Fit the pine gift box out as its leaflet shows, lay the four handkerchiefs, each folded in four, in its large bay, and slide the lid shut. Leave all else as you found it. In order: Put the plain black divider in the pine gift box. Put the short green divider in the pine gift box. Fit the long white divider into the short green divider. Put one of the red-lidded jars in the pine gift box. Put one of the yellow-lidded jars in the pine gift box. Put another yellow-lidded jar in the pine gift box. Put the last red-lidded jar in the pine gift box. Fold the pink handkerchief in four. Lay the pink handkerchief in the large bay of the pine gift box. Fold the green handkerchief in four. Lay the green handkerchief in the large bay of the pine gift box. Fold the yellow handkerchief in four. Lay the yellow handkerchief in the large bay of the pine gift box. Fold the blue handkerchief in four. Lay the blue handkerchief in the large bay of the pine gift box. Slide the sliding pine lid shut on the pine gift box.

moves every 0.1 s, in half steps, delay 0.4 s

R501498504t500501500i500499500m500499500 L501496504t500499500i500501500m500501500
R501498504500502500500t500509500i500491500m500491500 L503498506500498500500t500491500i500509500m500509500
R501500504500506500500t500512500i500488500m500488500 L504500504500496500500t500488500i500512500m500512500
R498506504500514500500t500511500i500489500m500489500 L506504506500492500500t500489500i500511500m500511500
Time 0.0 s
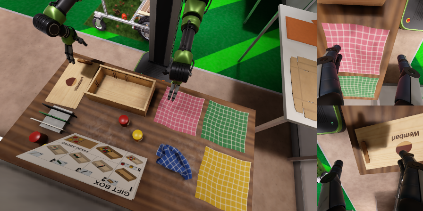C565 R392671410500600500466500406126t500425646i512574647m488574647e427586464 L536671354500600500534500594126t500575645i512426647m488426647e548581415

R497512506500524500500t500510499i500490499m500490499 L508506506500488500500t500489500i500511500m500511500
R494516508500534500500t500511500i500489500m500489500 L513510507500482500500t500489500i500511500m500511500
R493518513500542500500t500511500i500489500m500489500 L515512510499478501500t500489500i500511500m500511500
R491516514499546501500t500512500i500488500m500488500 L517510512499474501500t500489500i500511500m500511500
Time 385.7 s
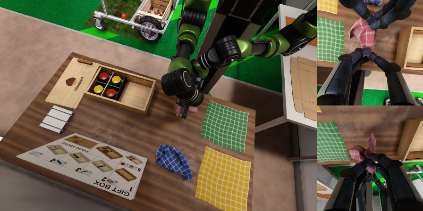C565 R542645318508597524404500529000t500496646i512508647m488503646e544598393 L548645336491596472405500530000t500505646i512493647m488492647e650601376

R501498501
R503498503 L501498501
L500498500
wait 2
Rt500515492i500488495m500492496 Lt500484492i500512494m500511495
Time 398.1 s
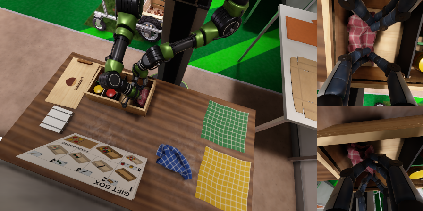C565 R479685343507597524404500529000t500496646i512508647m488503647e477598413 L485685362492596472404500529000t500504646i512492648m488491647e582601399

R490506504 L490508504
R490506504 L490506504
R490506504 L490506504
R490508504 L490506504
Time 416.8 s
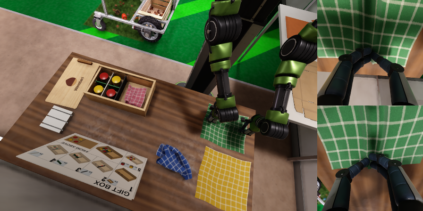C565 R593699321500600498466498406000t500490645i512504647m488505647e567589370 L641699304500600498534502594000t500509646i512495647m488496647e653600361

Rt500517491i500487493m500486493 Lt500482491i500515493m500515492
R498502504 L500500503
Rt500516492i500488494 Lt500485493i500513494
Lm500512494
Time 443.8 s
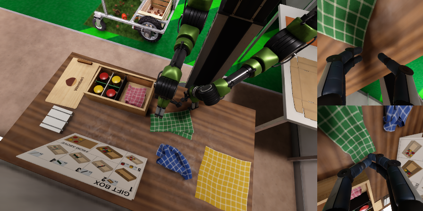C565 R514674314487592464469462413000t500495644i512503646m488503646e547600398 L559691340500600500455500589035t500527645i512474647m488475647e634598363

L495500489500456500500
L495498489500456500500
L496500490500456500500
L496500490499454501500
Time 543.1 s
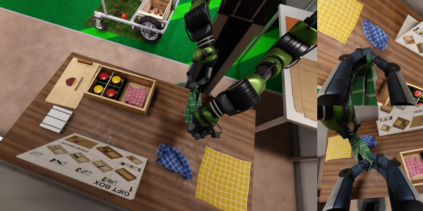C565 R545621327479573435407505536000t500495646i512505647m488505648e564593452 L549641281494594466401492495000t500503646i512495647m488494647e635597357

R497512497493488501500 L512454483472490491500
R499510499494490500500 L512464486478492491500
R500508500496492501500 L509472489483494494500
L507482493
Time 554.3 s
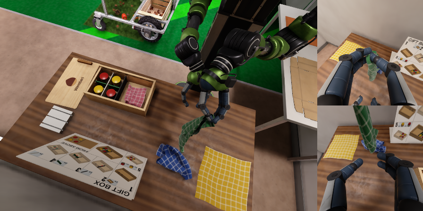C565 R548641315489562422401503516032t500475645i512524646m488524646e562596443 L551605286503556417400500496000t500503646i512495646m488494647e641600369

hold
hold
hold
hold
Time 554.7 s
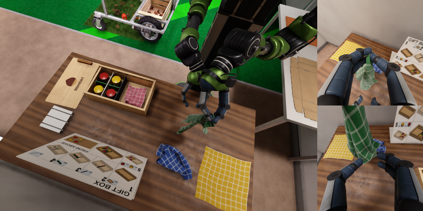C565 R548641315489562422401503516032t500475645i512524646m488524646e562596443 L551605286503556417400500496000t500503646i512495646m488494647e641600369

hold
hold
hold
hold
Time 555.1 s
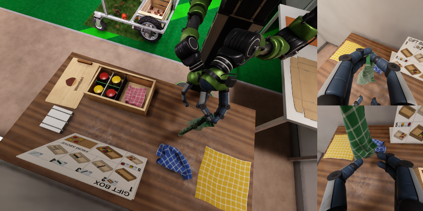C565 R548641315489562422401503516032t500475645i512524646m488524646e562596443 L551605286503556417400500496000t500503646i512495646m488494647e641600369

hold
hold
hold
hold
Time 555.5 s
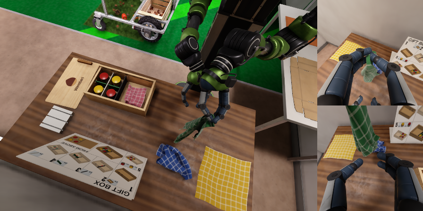C565 R548641315489562422401503516032t500475645i512524646m488524646e562596443 L551604286503556417400500496000t500503646i512496646m488494647e641600369

hold
hold
hold
hold
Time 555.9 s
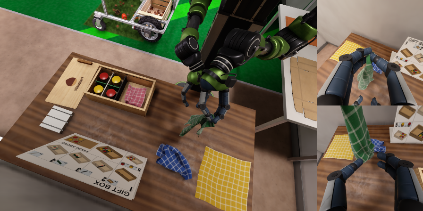C565 R548641315489562422401503516032t500475645i512524646m488524646e562596443 L551605286503556417400500496000t500503646i512496646m488494647e641600369

hold
hold
hold
hold
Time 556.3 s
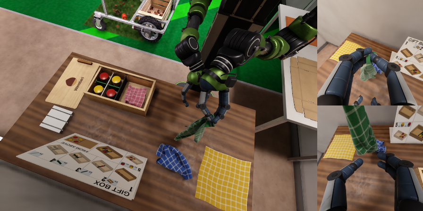C565 R548641315489562422401503516032t500475645i512524646m488524646e562596443 L551604286503556417400500496000t500503646i512496646m488494647e641600369

hold
hold
hold
hold
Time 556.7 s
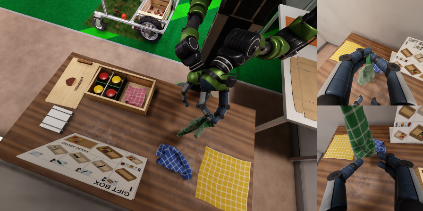C565 R548641315489562422401503516032t500475645i512524646m488524646e562596443 L551604286503556417400500496000t500503646i512496646m488494647e641600369

hold
hold
hold
hold
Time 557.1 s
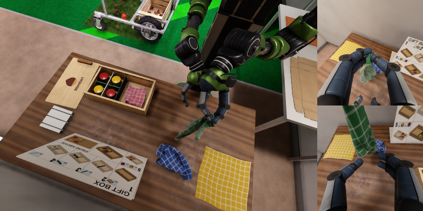C565 R548641315489562422401503516032t500475645i512524646m488524646e562596443 L551604286503556417400500496000t500503646i512496646m488494647e641600369

hold
hold
hold
hold
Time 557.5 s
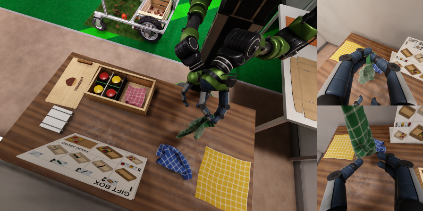C565 R548641315489562422401503516032t500475645i512524646m488524646e562596443 L551604286503556417400500496000t500503646i512496646m488494647e641600369

hold
hold
hold
hold
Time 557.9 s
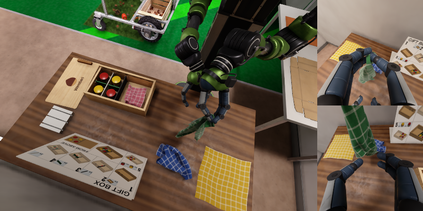C565 R548641315489562422401503516032t500475645i512524646m488524646e562596443 L551604286503556417400500496000t500503646i512496646m488494647e641600369

hold
hold
hold
hold
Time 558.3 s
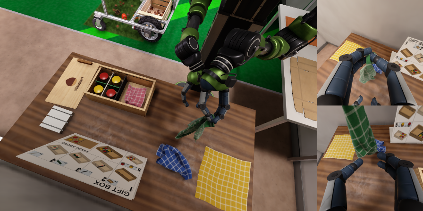C565 R548641315489562422401503516032t500475645i512524646m488524646e562596443 L551604286503556417400500496000t500503646i512496646m488494647e641600369

hold
hold
hold
hold
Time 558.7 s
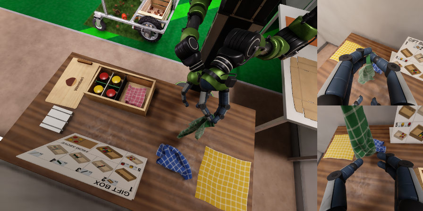C565 R548641315489562422401503516032t500475645i512524646m488524646e562596443 L551604286503556417400500496000t500503646i512496646m488494647e641600369

hold
hold
hold
hold
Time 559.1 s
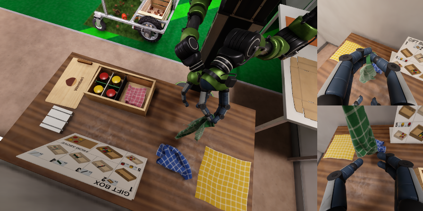C565 R548641315489562422401503516032t500475645i512524646m488524646e562596443 L551604286503556417400500496000t500503646i512496646m488494647e641600369

hold
hold
hold
hold
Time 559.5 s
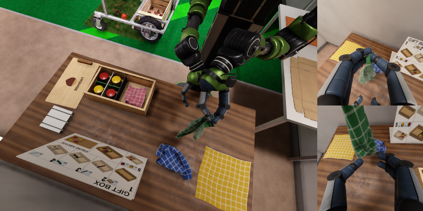C565 R548641315489562422401503516032t500475645i512524646m488524646e562596443 L551604286503556417400500496000t500503646i512496646m488494647e641600369

hold
hold
hold
hold
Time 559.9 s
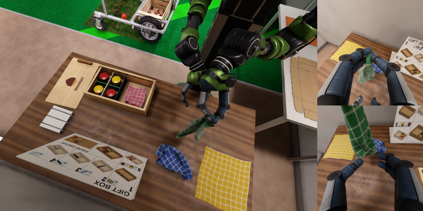C565 R548641315489562422401503516032t500475645i512524646m488524646e562596443 L551604286503556417400500496000t500503646i512496646m488494647e641600369

hold
hold
hold
hold
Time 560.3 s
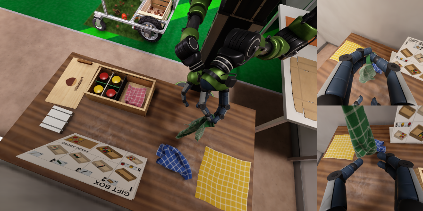C565 R548641315489562422401503516032t500475645i512524646m488524646e562596443 L551604286503556417400500496000t500503646i512496646m488494647e641600369

hold
hold
hold
hold
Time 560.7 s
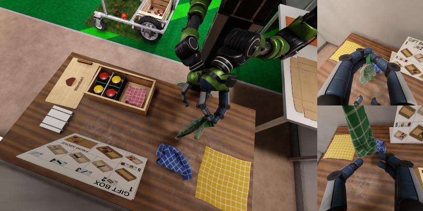C565 R548641315489562422401503516032t500475645i512524646m488524646e562596443 L551604286503556417400500496000t500503646i512496646m488494647e641600369

hold
hold
hold
hold
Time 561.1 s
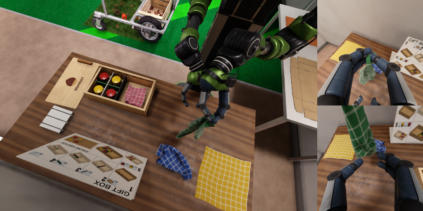C565 R548641315489562422401503516032t500475645i512524646m488524646e562596443 L551604286503556417400500496000t500503646i512496646m488494647e641600369

hold
hold
hold
hold
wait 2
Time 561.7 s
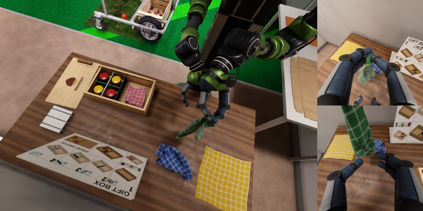C565 R548641315489562422401503516032t500475645i512524646m488524646e562596443 L551604286503556417400500496000t500503646i512496646m488494647e641600369

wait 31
R500498500500500497500t500504500i500495500m500495500
R497498500500500492500
R490500501500502483500t500504500
R484500501501506475500t500504500i500496500m500496500
R477502499504508466500t500501500i500498500m500499500
R475502499504508460500t500507498i500494498m500494498
R472502499502508456500t500502500i500498500m500498500
R470502498501508455500t500508497i500494498m500493498
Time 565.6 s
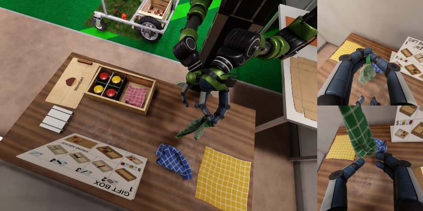C565 R547641315492563423402509516024t500479645i512520646m488520646e563596442 L551604286503556417400500496000t500503646i512496646m488494647e641600369

R472502496503510453500t500501500i500499500m500499500
R470502495504510455500t500498501i500502501m500502501
R472502494504510455500
R473502492504508455500
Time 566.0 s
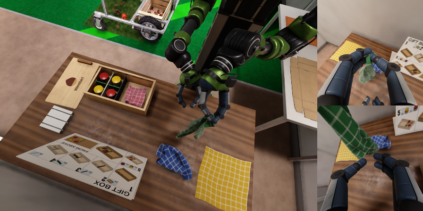C565 R543642315503565424407530521015t500483644i512516646m488516646e565598437 L551604286503556417400500496000t500503646i512496646m488494647e641600369

R479500492511508456500
R483500491517508459500
R486500491524508461500
R486500488525508462500
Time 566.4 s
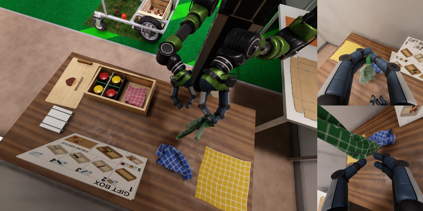C565 R538642314516563424420553527017t500483645i512516646m488517646e565599430 L551604286503556417400500496000t500503646i512496646m488494647e641600369

R488500490525506462500
R486500488525506462500
R488500487526506461500
R488500487526506461500
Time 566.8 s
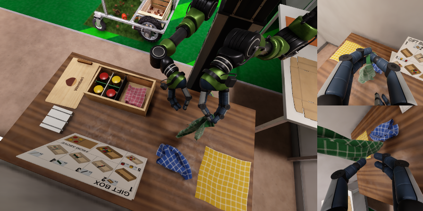C565 R535642312529565429436568536018t500482645i512517647m488517647e562600425 L551604286503556417400500496000t500503646i512496646m488494647e641600369

R489500486526506461500
R490500487525506462500
R490500487526506464500
R490500487526508464500
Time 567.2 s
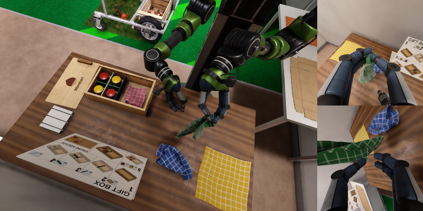C565 R533643310541567438453574548018t500482645i512517647m488517647e557601419 L551604286503556417400500496000t500503646i512496646m488494647e641600369

R493502487525508462500
R493500487525508462500
R496502487526506461500
R495502486528506462500
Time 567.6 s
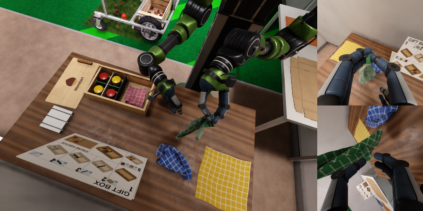C565 R531643308554565446472574561018t500482645i512517647m488517647e552601413 L551604286503556417400500496000t500503646i512496646m488494647e641600369

R498502486530506468500
R499502484533504474500
R500500483537504478500
R502500482541502483500
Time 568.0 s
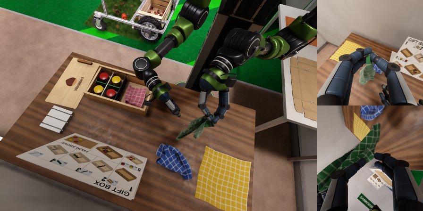C565 R530643306566559453490568572018t500482645i512517647m488517647e548601408 L551604286503556417400500496000t500503646i512496646m488494647e641600369

R503500483543502484500
R506502483544502486500
R508502482544502486500
R509502483544502486500
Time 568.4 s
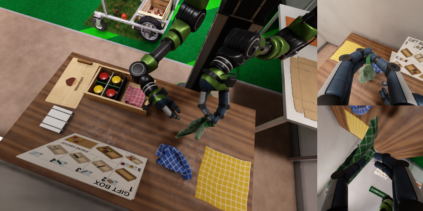C565 R530644303574556463502553584018t500482645i512517647m488517647e544600403 L551604286503556417400500496000t500503646i512496646m488494647e641600369

R510502485543502484500
R512504486543502484500
R513506488544500483500
R513504488543500484500
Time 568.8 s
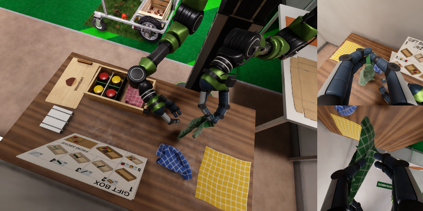C565 R531645300579556476507530595018t500482645i512517647m488517647e540599398 L551604286503556417400500496000t500503646i512496646m488494647e641600369

R517506489533500488500
R521508491521500493500
R527512494511500497500
R528512495
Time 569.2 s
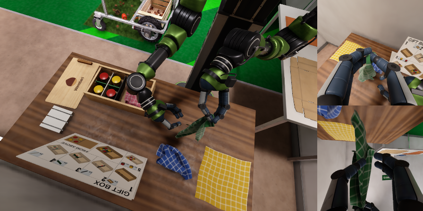C565 R532646298585552490509505599018t500482645i512517647m488517647e536597391 L551604286503556417400500496000t500503646i512496646m488494647e641600369

R528514498
R530514499
R528514501
R525510501
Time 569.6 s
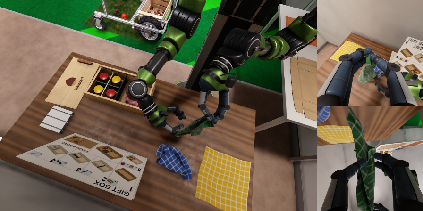C565 R536647296587549496509492599018t500482645i512517647m488517647e535595386 L551605286503556417400500496000t500503646i512496646m488494647e641600369

R520508500
R514504500
hold
R504500502
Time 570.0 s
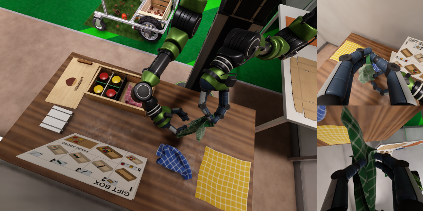C565 R540650296587549496509491599018t500482645i512517647m488517647e536596386 L551604286503556417400500496000t500503646i512496646m488494647e641600369

hold
hold
hold
hold
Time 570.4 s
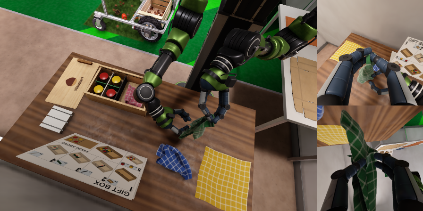C565 R542651296587549496509491599018t500482645i512517647m488517647e537596387 L551604286503556417400500496000t500503646i512496646m488494647e641600369

hold
hold
hold
hold
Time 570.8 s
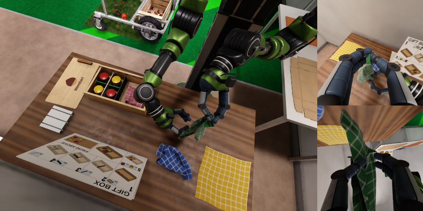C565 R542651296587549496509491599018t500482645i512517647m488517647e537596387 L551604286503556417400500496000t500503646i512496646m488494647e641600369

hold
hold
hold
hold
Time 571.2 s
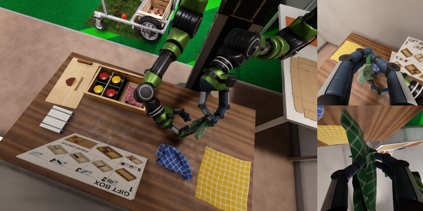C565 R542651296587549496509491599018t500482645i512517647m488517647e537596387 L551604286503556417400500496000t500503646i512496646m488494647e641600369

R504500502t500503500i500497500m500497500
R507502502t500503499i500497499m500497499
R510502502t500502500i500497500m500497500
R510502502t500504501i500495500m500495500
Rt500503501
Rt500504500i500495500m500495500
Rt500505500i500495500m500495500
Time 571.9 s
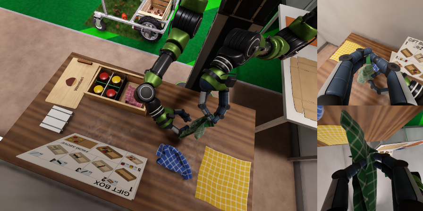C565 R542651296587549496509491599013t500485645i512515646m488515646e537596387 L551604286503556417400500496000t500503646i512496646m488494647e641600369

Rt500505500i500495500m500495500
Rt500505500i500495500m500495500
Rt500505500i500495500m500495500
Rt500505500i500495500m500495500
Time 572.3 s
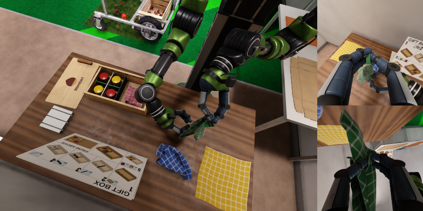C565 R543651296587549496509491599005t500488645i512510647m488510647e538596387 L551604286503556417400500496000t500503646i512496646m488494647e641600369

Rt500505500i500494500m500494500
Rt500506497i500495498m500495498
Rt500514493i500488495m500488495
Rt500521488i500483491m500483491
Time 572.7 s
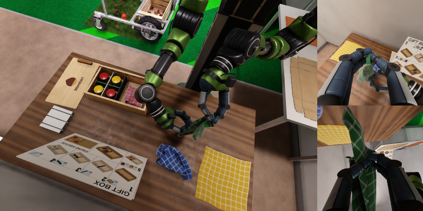C565 R543651296587549496509491599000t500493646i512505647m488505647e538596387 L551604286503556417400500496000t500503646i512496646m488494647e641600369

Rt500522488i500482491m500482491
hold
hold
hold
hold
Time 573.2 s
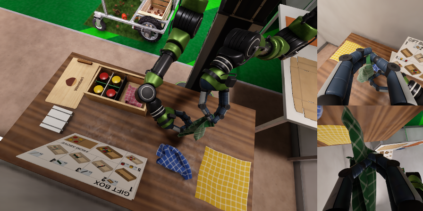C565 R543651296587549496509491599000t500495646i512503647m488504647e538596387 L551604286503556417400500496000t500503646i512496646m488494647e641600369

hold
hold
hold
hold
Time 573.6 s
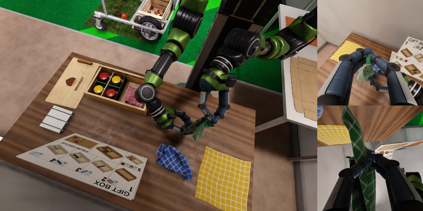C565 R543651296587549496509491599000t500495646i512502647m488503647e538596387 L551604286503556417400500496000t500503646i512496646m488494647e641600369

hold
hold
hold
hold
